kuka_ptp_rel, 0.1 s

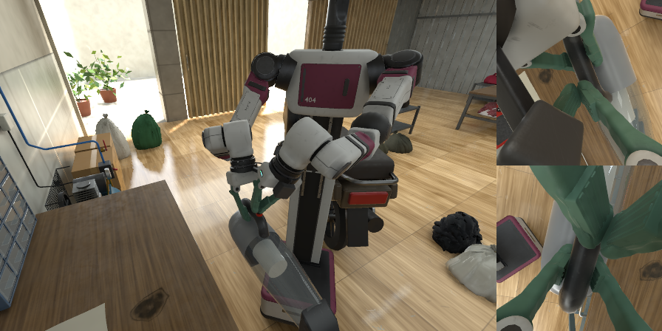R joints 29 20 98 -147 108 154, 483 -162 226, 25 21 -94, 69 -73 2, 12. L joints 68 -10 37 -148 90 -122, 513 -135 280, -6 -45 -89, -50 78 -36, 0. Torso joints 887. Camera 952 -35 639, -84 -24 -48, -27 96 -1

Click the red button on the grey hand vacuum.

R: PTP_REL {A1 -0.02, A2 0.02, A3 -0.02, A4 0.07, A5 -0.05, A6 0.03}
R: GRIP(0.0)
L: PTP_REL {A1 0.31, A2 0.43, A3 1.07, A4 0.42, A5 1.28, A6 0.52}
